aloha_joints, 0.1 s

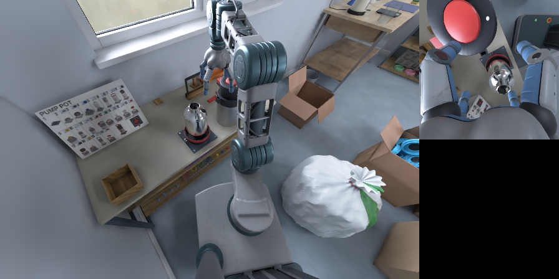R joints 7 -14 14 80 -3 86 -125, 608 35 341, 0 0 -100, -72 70 0, 149, tips 0 -84 158, 84 0 158, 0 84 158, -84 0 158. Torso joints 590. Base. Camera 9 153 788, 53 -8 -84, -14 -99 0
[0.120, -0.248, 0.251, 1.390, -0.058, 1.504, -2.186, 0.93, 0.000, -0.084, 0.158, 0.084, 0.000, 0.158, 0.000, 0.084, 0.158, -0.084, 0.000, 0.158, 0.590, 0.000, 0.000, 0.000]

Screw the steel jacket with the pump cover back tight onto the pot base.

[0.160, -0.177, 0.346, 1.233, -0.113, 1.565, -2.250, 0.93, 0.000, -0.083, 0.158, 0.085, 0.000, 0.158, 0.000, 0.084, 0.158, -0.084, 0.000, 0.158, 0.590, 0.000, 0.000, 0.000]
